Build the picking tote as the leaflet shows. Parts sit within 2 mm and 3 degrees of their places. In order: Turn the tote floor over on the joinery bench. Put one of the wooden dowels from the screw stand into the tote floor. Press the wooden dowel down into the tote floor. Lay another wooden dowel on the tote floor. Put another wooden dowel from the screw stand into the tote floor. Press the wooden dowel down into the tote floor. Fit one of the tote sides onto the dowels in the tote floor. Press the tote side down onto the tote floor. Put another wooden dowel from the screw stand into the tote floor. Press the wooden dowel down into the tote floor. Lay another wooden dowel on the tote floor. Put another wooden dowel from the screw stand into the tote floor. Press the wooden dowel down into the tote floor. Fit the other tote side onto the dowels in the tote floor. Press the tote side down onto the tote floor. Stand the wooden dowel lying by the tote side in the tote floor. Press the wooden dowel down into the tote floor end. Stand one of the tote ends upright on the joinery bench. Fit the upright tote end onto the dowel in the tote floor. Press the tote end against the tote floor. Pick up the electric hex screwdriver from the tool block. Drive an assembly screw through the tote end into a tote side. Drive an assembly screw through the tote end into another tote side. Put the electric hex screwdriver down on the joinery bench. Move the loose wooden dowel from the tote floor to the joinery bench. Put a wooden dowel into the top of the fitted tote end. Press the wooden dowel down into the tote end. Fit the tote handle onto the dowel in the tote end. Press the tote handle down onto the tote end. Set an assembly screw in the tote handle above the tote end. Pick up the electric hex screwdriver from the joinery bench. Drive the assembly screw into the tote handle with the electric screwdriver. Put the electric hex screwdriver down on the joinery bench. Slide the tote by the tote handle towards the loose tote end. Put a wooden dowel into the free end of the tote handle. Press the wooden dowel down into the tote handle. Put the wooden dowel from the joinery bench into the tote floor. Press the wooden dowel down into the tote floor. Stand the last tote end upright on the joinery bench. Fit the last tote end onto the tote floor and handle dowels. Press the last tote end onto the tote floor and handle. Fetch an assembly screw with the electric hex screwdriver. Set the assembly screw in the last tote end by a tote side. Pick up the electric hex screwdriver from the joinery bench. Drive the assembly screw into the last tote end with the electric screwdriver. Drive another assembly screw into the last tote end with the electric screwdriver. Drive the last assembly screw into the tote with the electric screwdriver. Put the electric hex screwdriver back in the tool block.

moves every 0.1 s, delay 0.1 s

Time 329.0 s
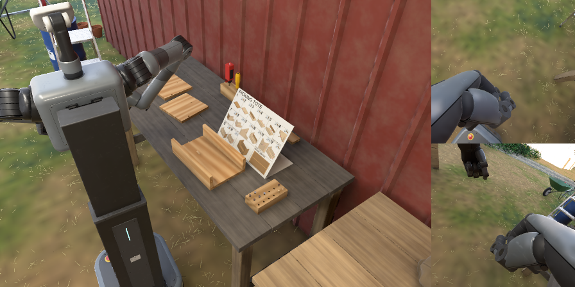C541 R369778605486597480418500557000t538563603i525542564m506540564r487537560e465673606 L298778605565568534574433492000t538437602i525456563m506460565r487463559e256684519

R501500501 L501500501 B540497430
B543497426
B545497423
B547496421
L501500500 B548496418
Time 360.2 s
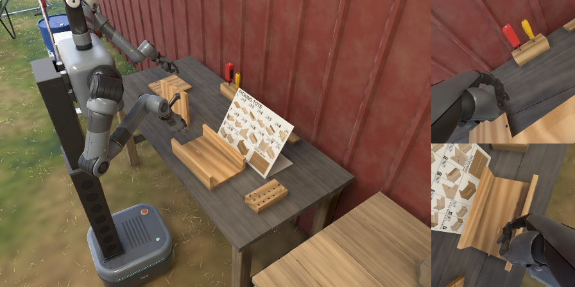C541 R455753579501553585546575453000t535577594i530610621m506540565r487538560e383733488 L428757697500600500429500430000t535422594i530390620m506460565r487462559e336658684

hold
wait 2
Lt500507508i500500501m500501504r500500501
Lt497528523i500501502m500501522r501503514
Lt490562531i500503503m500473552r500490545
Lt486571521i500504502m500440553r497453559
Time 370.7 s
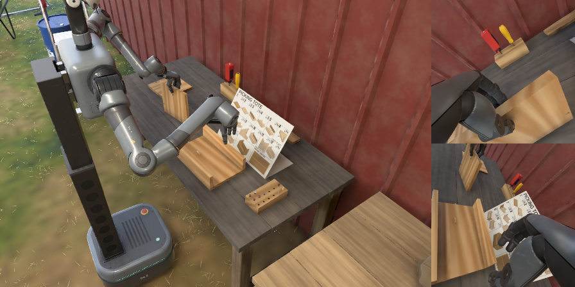C541 R510742537500600500511500599044t517516623i526577624m506577624r485577621e437712466 L439767672500600500430500429017t517470624i525438625m506435624r486438621e351672687

Lt500500499i500499499m500504500r500499500
Lm500505500
Lt500497499m500501499r500501500
Lt502477493i499511497m500505498r500504499
Lt505459480i498522491m500511494r500506498
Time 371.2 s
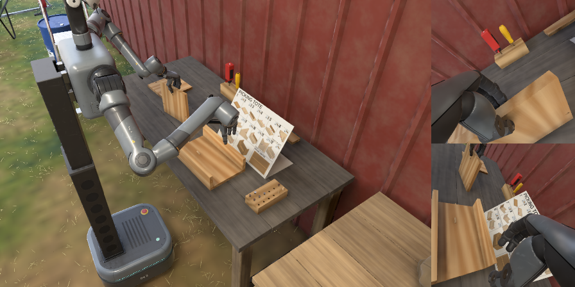C541 R510742537500600500511500599044t517516623i526577624m506577624r485577621e437712466 L439767672500600500430500429014t517469623i525439624m506439625r486439621e351672687

Lt508450468i498529485m500517491r501509497
Lt508452469
Li498529485
Lr501509496
Lt509453470i498530485
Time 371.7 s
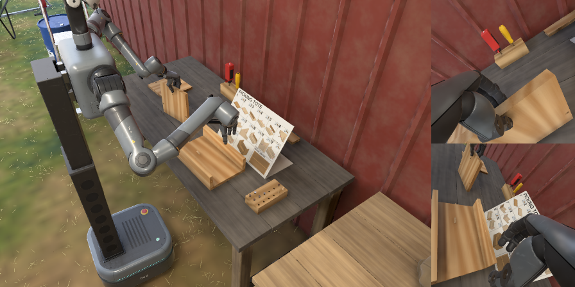C541 R510742537500600500511500599044t517516623i526577624m506577624r485577621e437712466 L439767672500600500430500429011t516467623i525439624m506439624r486439621e351672687

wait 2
Rt504502501i500504501
Rt529517499i502519499m500512503r500505501
Rt549539486i504541491m500539500r498517501
Rt547558469i506555476m500559488r496547491
Rt519565457i505544474m500557476r495551483
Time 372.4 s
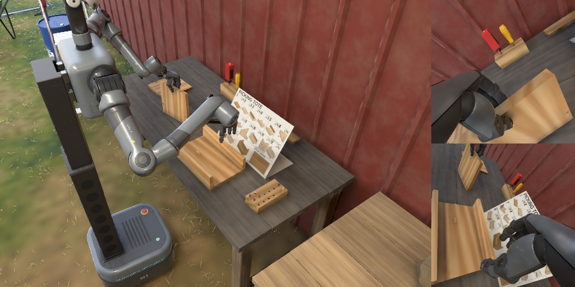C541 R510742537500600500511500599047t547532622i528598623m506593628r484584622e437712466 L439767672500600499430500429011t516467623i525439624m506439624r486440621e351672687

Rt491552463i503522483m500536478r496539481
Rt483529479i501509491
Rt488510494i500496503m500503497
Rt499495507i496462520m500479514r501492506
Rt499483516i492416507m500424519r505447517
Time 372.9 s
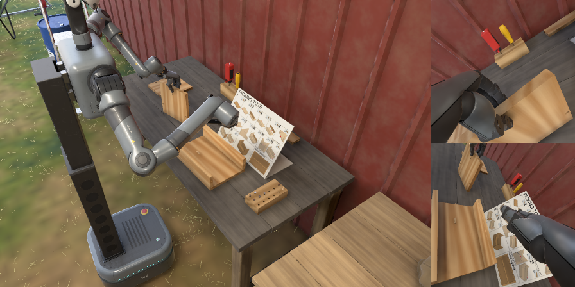C541 R510742537500600500511500599028t560602575i533641599m506651603r479638603e437712466 L439767672500600499430500429011t516467623i525439624m506439624r486440621e351672687

Rt489473522i493411466m500396482r508407491
Rt477471519i496444447m500418447r507415452
Rt480477514r503455445
Rt490491503
Rt497496500i500500496m500499493
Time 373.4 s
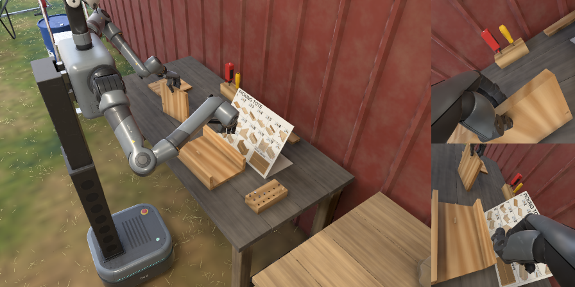C541 R510742537500600500511500599000t541567602i525542568m506539571r487536568e437712466 L439767672500600499430500429011t516467623i525439624m506439624r486440621e351672687

Rt498498500i500500498m500501495r500501494
R501511499500501501500t498498501i500500498 L500494499
R504531497501504503500 L500485500
R506545496502507504500t498500500 L503475501501502500500i497531483
R506549496502507504500i500500499 L508468500501503500500e497481500
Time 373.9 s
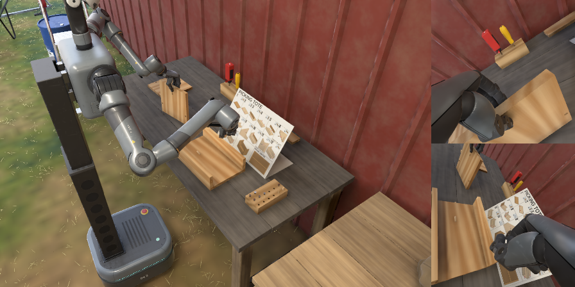C541 R511749536498600500513500599000t539564602i525542565m506540565r487537560e436713467 L439765672500600499430499429011t517467623i525439624m506439624r486440621e350670687

R506549496501507504500 L514463500500505500500e499478500
R507548496501507504500t498501500 L519460501500507500500
R507548496501507504500 L522457502500508500500
R506548496501508504500 L523456502500508500500
R506548496501508504500 L521458501500508500500
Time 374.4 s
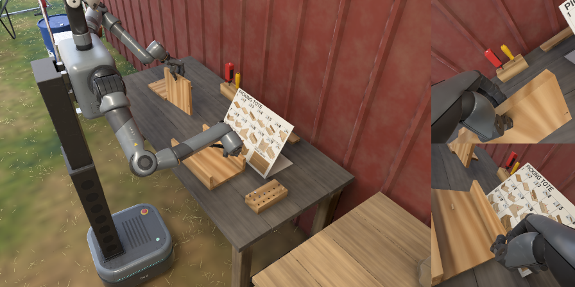C541 R514776534489599504527499596000t538563602i525542565m506540565r487537560e435721473 L447745673500600500423500436011t517467623i525439624m506439624r486440621e349660687

R506548496502507503500t499501499 L519462501500508500500
R506548496502507503500 L518465500500508500500
R506548496501507504500 L517469498500508500500
R506548496501507504500 L515472496500509500500
R507548495501507504500 L514475495501510500500e507488498
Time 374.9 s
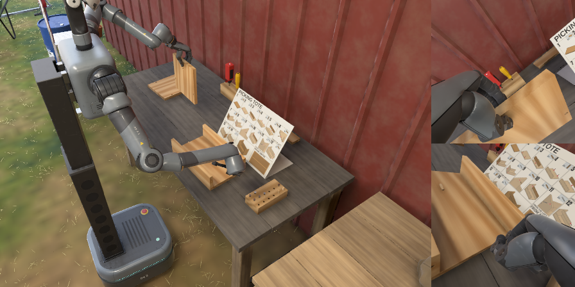C541 R517802533482598509540499592000t538563602i525542565m506540565r487537560e439726484 L457726673500600499414500449011t517467623i525439624m506439624r486440621e351654686

R505537496501506503500 L513478494501511500500
R501517498 L512480491500513500500
L510482489500514500500
L509483487500514500500
L508487485500515500500
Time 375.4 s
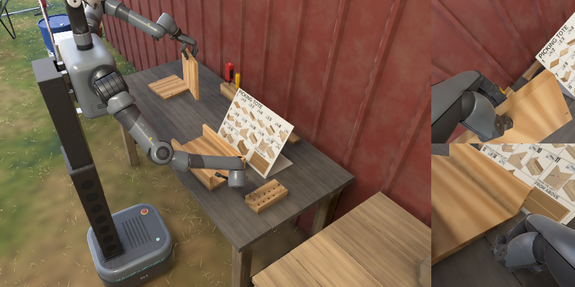C541 R519818532478597512547500588000t538563602i525542565m506540565r487537560e445727495 L465715670500600500405500470011t517467623i525439624m506439624r486440621e354649685

R500500499 L509490484500517500500
L509492483500518500500
L507495481500518500500
L505497480500519500500
Ri500500499 L504499479500519500500
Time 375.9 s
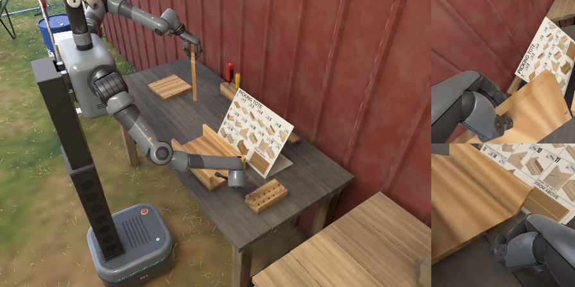C541 R519818532478597512547500588000t538563602i525542565m506540565r487537560e445727494 L470711661500600500400500502011t517467623i525439624m506439624r486440621e359648685

L503502478500518500500
L501505479500517500500
L500507481500517500500e510500499
L499509481500516500500
L498511481500514500500
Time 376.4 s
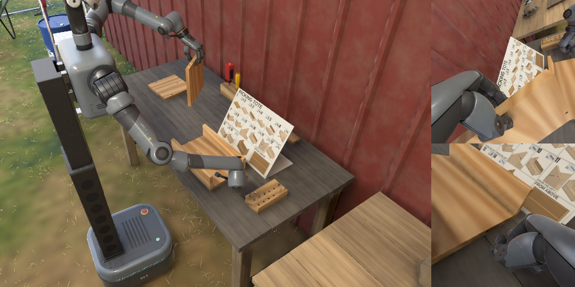C541 R519817531478597512547500588000t538563602i525542565m506540565r487537560e445726494 L471713650500600500406500535011t517467623i525439624m506439624r486440621e365649685

L496515482500513500500
L494516483500512500500
L493519483500511500500
L492522483500510500500
L491524484500509500500
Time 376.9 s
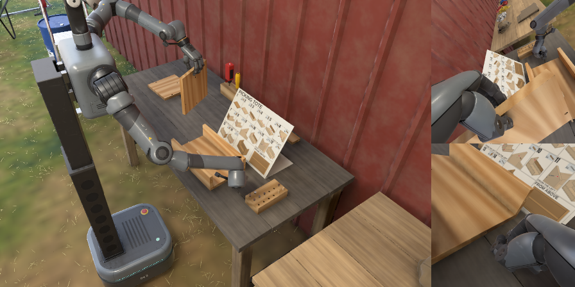C541 R519817531479597512547500588000t538563602i525542565m506540565r487537560e445726495 L469722640500600500418500557011t517467623i525439624m506439624r486440621e369652685

L489527484500508500500t509453471r500508497e505509500
L487531485500507500500e505510500
L485534484500507500500e503513501
L484537483500507500500e506515500
L483540482500507500500
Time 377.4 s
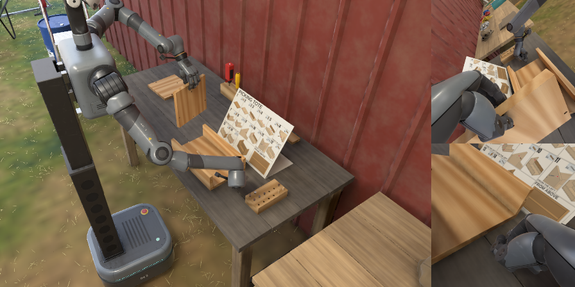C541 R519817531478597512547500588000t538563602i525542565m506540565r487537560e445727494 L463739631500600500427500569011t517467623i525439624m506439624r486440621e372659685

L483540482500507499500
L483540482500507499500
L484540482500507500500
L487530486500506500500
L494513493
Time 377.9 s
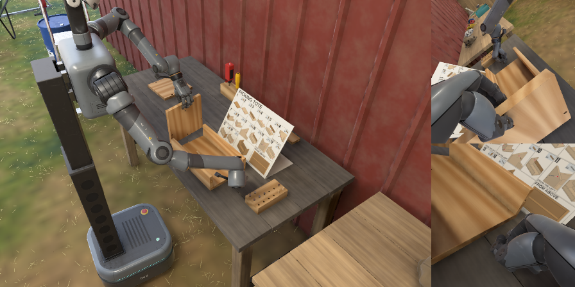C541 R519817531479597512547500588000t538563602i525542565m506540565r487537560e445726495 L455762621500600500437500578011t517467623i525439624m506440624r486440621e376671684

hold
hold
L499498500
hold
R500500500
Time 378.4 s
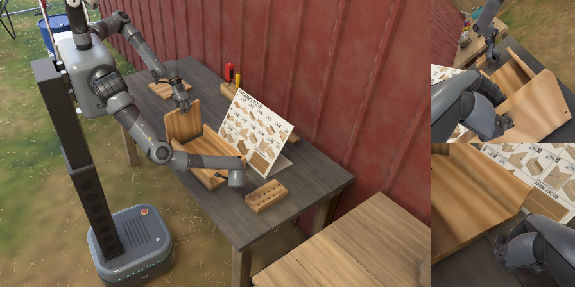C541 R519817531478597512547500588000t538563602i525542565m506540565r487537560e445726495 L453766620500600500439500580011t517467623i525439624m506440624r486440621e376674684

hold
hold
L503499497499504500500t508454471i497532482
R500499499 L506499495499507500500
L506498496e511494497
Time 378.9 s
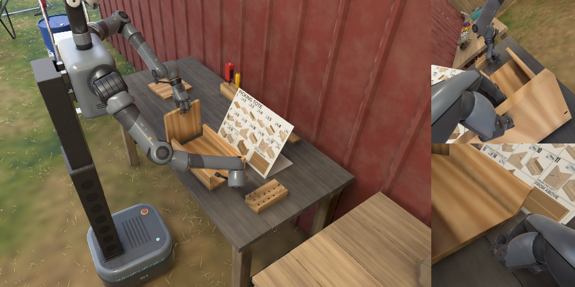C541 R519817531479597512547500588000t538563602i525542565m506540565r487537560e445726495 L453766619500600500441500581011t517467623i525439624m506440624r486440621e377673684

L502498498
L500498499500500500500
R499499500 L498498500
hold
hold
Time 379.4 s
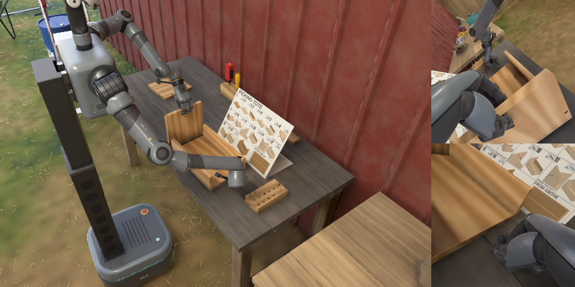C541 R519817531478597512547500588000t538563602i525542565m506540565r487537560e445727494 L455766618500600499445501583011t517467623i525439624m506440624r486440621e380672683

hold
L503501496
L505503493500500501500
hold
R500500500 L502499498
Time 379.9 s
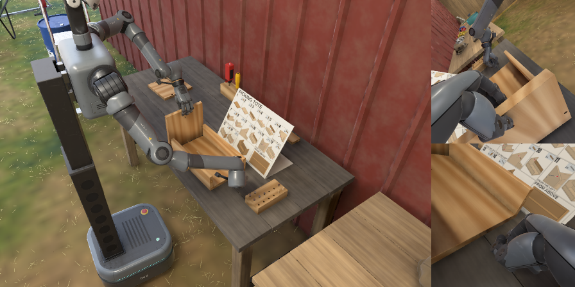C541 R519817531479597512547500588000t538563602i525542565m506540565r487537560e445727494 L456767617499600499445500583011t517467623i525439624m506440624r486440621e382673682

L501498498
L501499497
L502499497
L502499497
L502500498
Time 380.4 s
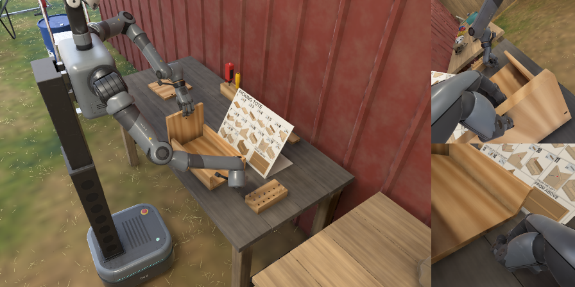C541 R519817531479597512547500588000t538563602i525542565m506540565r487537560e445727495 L457767615499600499445500583011t517467623i525439624m506440624r486440621e383674681

L500501499
hold
hold
hold
hold
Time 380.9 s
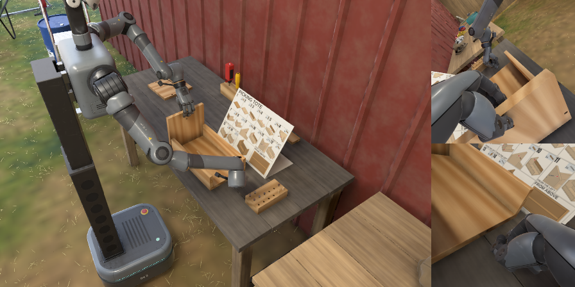C541 R519817531479597512547500588000t538563602i525542565m506540565r487537560e445726495 L457767615499600499445500583011t517467623i525439624m506440624r486440620e384674681

L500502500t503474490i499517493m500509497r500503499
Lt500499500i500501500m500501500r500501500
Lt500501500i500499500m500499500r500499500
Lt500501500i500498500m500498500r500498500
Lt500500499i500498500m500497500r500497500
Lt500501499i500497500m500497500r500497500
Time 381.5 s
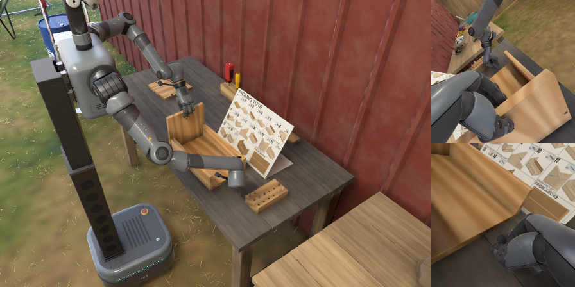C541 R519817531479597512547500588000t538563602i525542565m506540565r487537560e445727495 L457768615499600499445500583016t517470623i525437624m506438625r486439621e384674681

Lt500508500i501491500m500492500r499492500
Lt500514500i501488500m500488500r499488500
Lt500510501i501491500m500491500
Li500496500m500495500
Lr500498500
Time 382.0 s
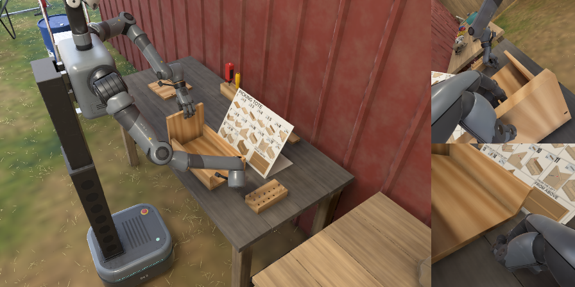C541 R519817531479597512547500588000t538563602i525542565m506540565r487537560e445727495 L457768615499600499445500583039t517481623i526426625m506426625r485427621e384674681

Lt500499500
L500493500
L500480500
L500470500
L500468500
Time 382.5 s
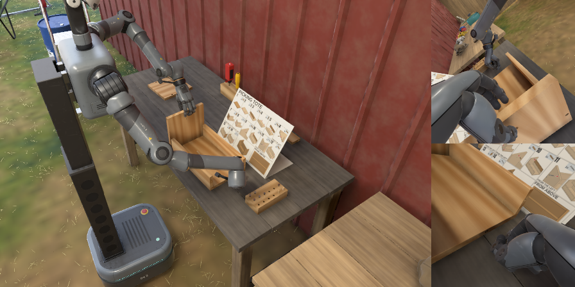C541 R519818531478597512547500588000t538563602i525542565m506540565r487537560e445727495 L458762615499600499445500583040t517482624i526425625m506425625r485425621e383672682

L500476500
L500488500e501491500
hold
hold
hold
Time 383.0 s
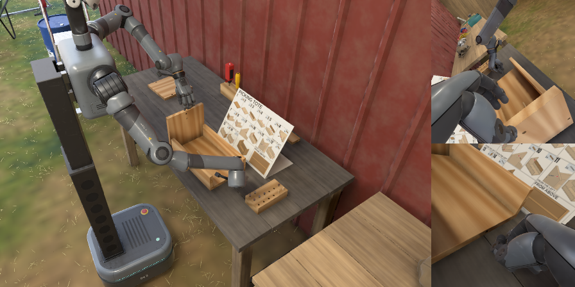C541 R519817531479597512547500588000t538563602i525542565m506540565r487537560e445727495 L458754615499600499445500583040t517482624i526425625m506425625r485425621e381666683

Lt504498500i500496500m500499500
Ri500501500 Lt529484498i502480499m500488502r500495501
Lt549463486i504458492m500466502r498480501
Lt547444469i506446479m500438487r496459496
Lt519437457i505455474m500440477r495447484
Ri500499500 Lt493450464i503478483m500466482r496459481
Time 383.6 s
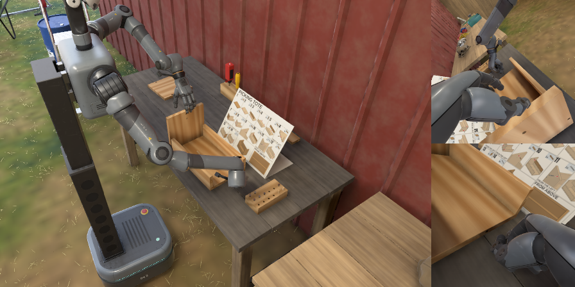C541 R519817531479597512547500588000t538563602i525543565m506540565r487537560e445727495 L458754615499600499445500583046t567448611i530383617m506388626r483403622e381666683

Lt486472481i501492493m500487490r498478485
Lt490491496i499505505m500499499
Lt498505506i496539519m500525515r501507506
Lt496517516i492583505m500579512r505547518
Lt487527521i493587463m500601473r508590496
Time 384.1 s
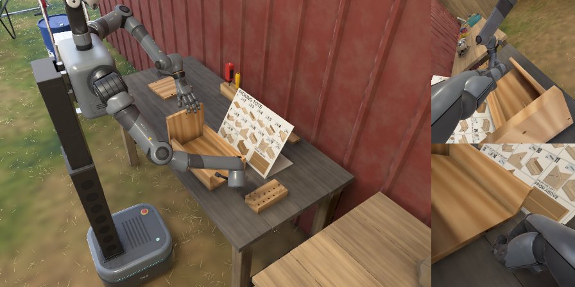C541 R519817531479597512547500588000t538563602i525543565m506540565r487537560e445727495 L458754615499600499445500583009t562403580i530386616m506369618r479368608e381666683

Lt479528518i496553449m500574445r507586455
Lt481518511i500515463r503549443
Lt488510504
Lt496503501m500500493
Lt497503501i500500498m500499494r500500494
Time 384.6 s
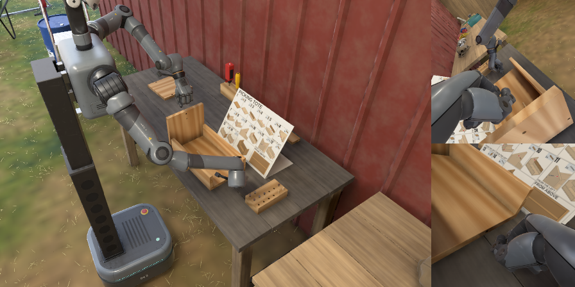C541 R519817531479597512547500588000t538563602i525543565m506540565r487537560e445727495 L458754615499600499445500583000t541433601i525458569m506461570r487463566e381666683

L491505503499496500500t498502501i500500498r500499496
L474514509498488501500i500500498r500499497
L461519514497483501500t498500499i500500498
L456520515496482501500i500500498
L458520514496482501500i500500498
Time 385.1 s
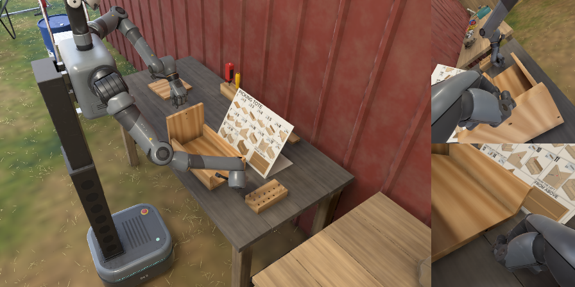C541 R519818531478597512547500588000t538563602i525543565m506540565r487537560e445727495 L448759618498600496433501574000t539436602i525458567m506460565r487462560e371669686

L462521513497482501500i500500498
L468523512497482501500
L475525510497482501500t499499500
L482529509497482501500
L489531507496483501500
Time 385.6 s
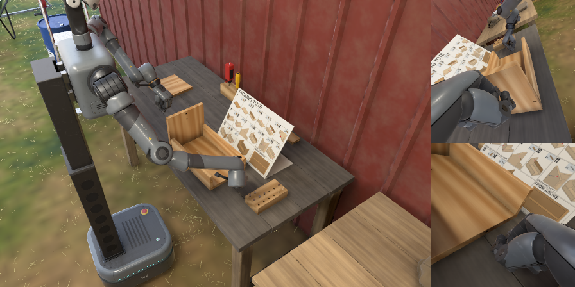C541 R519817531478597512547500588000t538563602i525543565m506540565r487537560e445727495 L429771625498599489412503547000t538436602i525457566m506460564r487462560e344681685

L497534505496483501500
L506536503497483501500
L515539501498483501500
L523541500498483501500
L528542498497484501500
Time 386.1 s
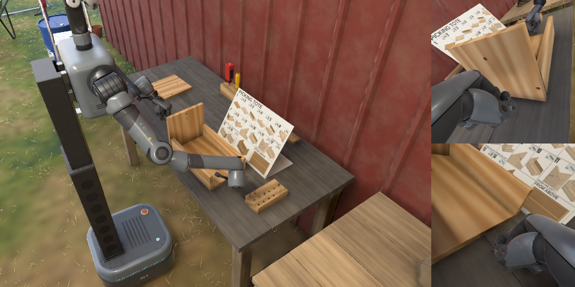C541 R519817531479597512547500588000t538563602i525543565m506540565r487537560e445727495 L429790627500598482401503516000t538436602i525457566m506460564r487462560e335702676

L531542497497484501500
L532543497497484501500t500499499
L533543497498484501500
L526533497499487500500
L513515498500494500500i500500499
